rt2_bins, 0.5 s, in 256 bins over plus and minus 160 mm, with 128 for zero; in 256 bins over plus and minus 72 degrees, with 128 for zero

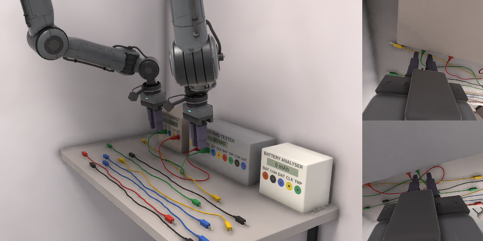R 410 -52 90, 9 -4 -99, -37 -93 0, 22. L 490 197 85, 13 -3 -99, -24 -97 0, 22. Base. Camera -577 -779 476, 75 61 -25, 63 -78 1

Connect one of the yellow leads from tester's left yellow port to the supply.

0 64 65 137 129 128 65 195 83 128 141 128 129 182 195 128 128 128
